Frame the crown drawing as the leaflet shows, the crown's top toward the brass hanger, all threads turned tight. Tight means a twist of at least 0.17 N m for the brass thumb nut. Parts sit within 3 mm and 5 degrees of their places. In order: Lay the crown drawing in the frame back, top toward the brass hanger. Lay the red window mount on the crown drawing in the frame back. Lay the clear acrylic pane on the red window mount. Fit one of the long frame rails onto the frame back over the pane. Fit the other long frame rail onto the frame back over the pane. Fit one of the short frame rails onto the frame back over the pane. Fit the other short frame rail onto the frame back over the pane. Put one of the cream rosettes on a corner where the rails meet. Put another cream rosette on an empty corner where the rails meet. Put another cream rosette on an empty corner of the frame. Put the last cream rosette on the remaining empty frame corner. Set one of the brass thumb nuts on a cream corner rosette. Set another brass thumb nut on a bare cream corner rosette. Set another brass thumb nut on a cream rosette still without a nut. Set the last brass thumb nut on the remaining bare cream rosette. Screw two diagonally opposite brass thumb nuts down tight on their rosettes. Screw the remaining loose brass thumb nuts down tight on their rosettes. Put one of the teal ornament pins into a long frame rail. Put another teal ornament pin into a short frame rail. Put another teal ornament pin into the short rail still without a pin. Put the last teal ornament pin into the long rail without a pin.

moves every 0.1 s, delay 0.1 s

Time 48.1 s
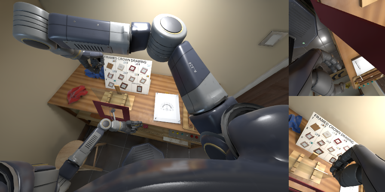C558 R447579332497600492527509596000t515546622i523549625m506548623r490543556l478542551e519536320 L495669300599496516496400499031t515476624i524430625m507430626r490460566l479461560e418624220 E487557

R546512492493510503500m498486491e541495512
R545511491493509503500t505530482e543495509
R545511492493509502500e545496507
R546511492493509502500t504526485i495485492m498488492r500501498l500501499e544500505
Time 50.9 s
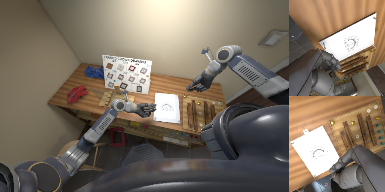C558 R571617339429567478563574521000t513541623i524547625m506550625r490541560l478540555e624565274 L520643321599497515497400500031t515476624i524430625m507430626r490460566l479461560e425626248 E487557

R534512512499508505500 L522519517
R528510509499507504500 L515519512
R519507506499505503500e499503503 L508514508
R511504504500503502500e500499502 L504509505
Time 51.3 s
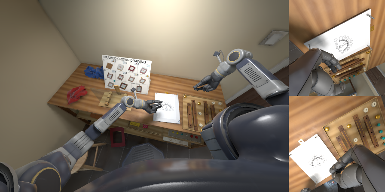C558 R585622345421560485558580511000t513541623i524547625m506551625r490541560l478540555e623570271 L530650329599497515497400500031t515476624i524430625m507430626r490460566l479461560e428623260 E487557

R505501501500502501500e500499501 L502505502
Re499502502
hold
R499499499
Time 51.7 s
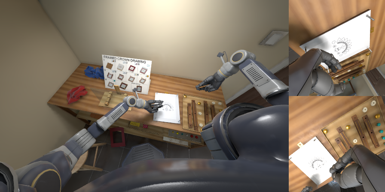C558 R588624347419558487557582509000t513541623i524547625m506551625r490541560l478540555e623570272 L531652331599497516497400499031t515476624i524430625m507430626r490460566l479461560e430622262 E487557

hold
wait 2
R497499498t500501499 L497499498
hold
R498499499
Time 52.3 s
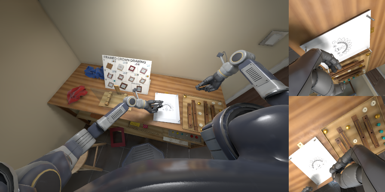C558 R588624347419558487557582509000t513541623i524547625m506551625r490541560l478540555e623570272 L531652331599497516497400499031t515476624i524430625m507430626r490460566l479461560e430622262 E487557

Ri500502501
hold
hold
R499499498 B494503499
